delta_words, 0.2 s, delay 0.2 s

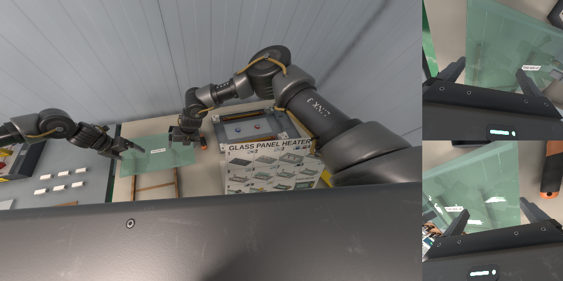R -141 619 323, -32 94 -6, 93 33 18, 110. L -378 619 273, 32 95 6, 93 -33 19, 110. Base. Camera 1551, 0 87 49, 100 0 0

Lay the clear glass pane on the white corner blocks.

R left 6 up 5 near 3 tipleft 1 close 1 L right 7 up 5 away 2 tipright 1 B518500499
